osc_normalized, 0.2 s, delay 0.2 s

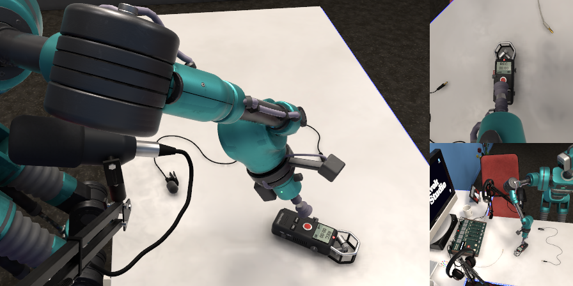R 505 -291 67, 51 -12 -85, -37 -93 -9, 40. Camera 301 -725 621, 10 74 -67, 99 -13 1

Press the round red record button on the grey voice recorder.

[-0.049, 0.014, 0.080, 0.000, 0.000, 0.000, -1.00]
